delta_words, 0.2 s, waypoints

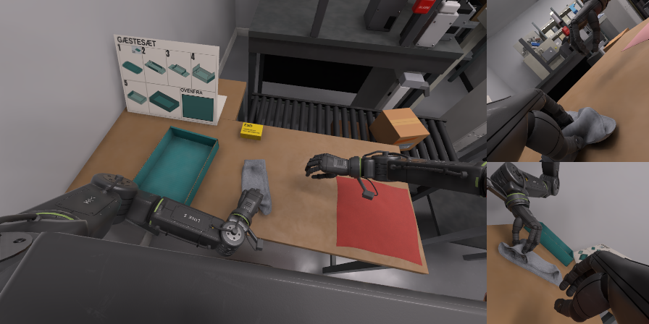R 225 591 306, -45 89 13, -85 -47 25, 12, tips 12 27 104, 18 51 105, 3 51 105, -11 52 102, -23 54 91. L 49 651 241, 21 88 42, -40 47 -79, 10, tips 16 -25 105, 17 -48 107, 3 -47 106, -10 -44 102, -23 -40 92. Base. Head 8 59. Camera 1473, 0 86 52, 100 0 0

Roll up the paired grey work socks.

R right 0 open 1t500500501i500500500m500500500r500500500l500500500 L up 6 tipnear 8 tipleft 4 close 10t497491498i500508498m501506498r500502499l500501500 B500500500
